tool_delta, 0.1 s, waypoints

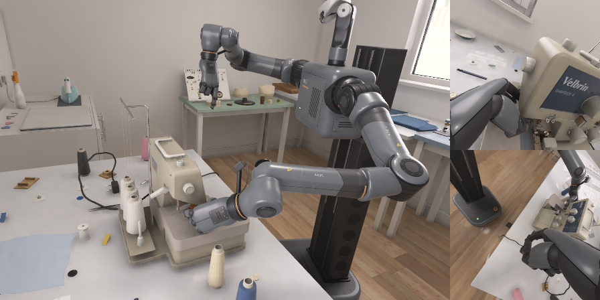R -59 239 1141, -28 83 49, 26 55 -79, 0, tips 35 77 95, 30 110 121, 6 40 65, -13 38 60. L -52 450 651, -37 51 77, 81 -23 54, 6, tips 16 -30 123, 25 -60 125, 6 -45 64, -14 -43 57. Base. Camera 1312, 2 38 92, 100 -6 0

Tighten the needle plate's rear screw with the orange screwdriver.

R500500500500500500501t500500500i500500500m500500501r500500500 L501501499513504492494t506476491i498524490m500500500r500500500 B500500500
